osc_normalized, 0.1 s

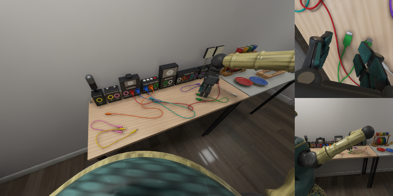R 699 -364 920, -12 6 -99, 96 -24 -13, 56. Base. Head 5 46. Camera 131 5 1414, 70 6 -72, 8 -100 0

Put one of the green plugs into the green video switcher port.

[-0.005, -0.026, -0.042, -0.016, -0.045, 0.009, 0.00, 0.000, 0.000, 0.000, 0.000, 0.000]
